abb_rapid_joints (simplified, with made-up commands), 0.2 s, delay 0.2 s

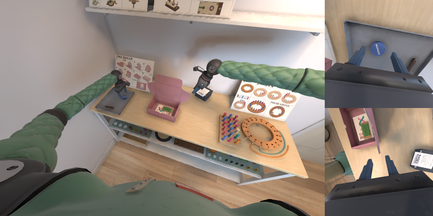R joints 85 46 -98 104 90 -60 -19, 780 -134 252, 7 33 -94, 97 -25 -2, 37. L joints 43 45 -47 75 58 -87 -86, 854 486 57, -1 0 -100, -97 24 1, 73. Torso joints 847. Head 8 50. Camera 142 12 800, 62 9 -78, 14 -99 0
T_ROB_R: MoveAbsJ [84.7,45.9,-98.3,104.2,90.2,-60.2,-18.5], v10, fine, tool0;
T_ROB_R: g_MoveTo 36.6;
T_ROB_L: MoveAbsJ [43.1,45.2,-47.2,74.5,58.5,-86.6,-86.2], v10, fine, tool0;
T_ROB_L: g_MoveTo 72.8;
Set_torso [846.7];
Set_head [7.9,50.3];

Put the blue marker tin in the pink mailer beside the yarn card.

T_ROB_L: MoveAbsJ [41.9,44.1,-47.3,71.8,57.8,-83.6,-87.1], v80, fine, tool0;
